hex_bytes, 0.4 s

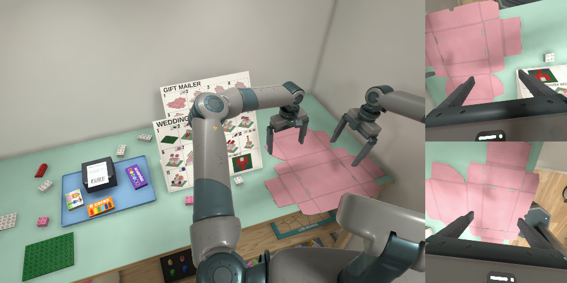R 514 847 808, -20 98 -7, 32 0 -95, 128. L 287 846 841, 10 100 3, -94 10 -32, 128. Base. Camera 987, -1 70 72, 100 1 0

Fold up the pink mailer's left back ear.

897812B1380080080040082785DB0F8187E68275EA800800800
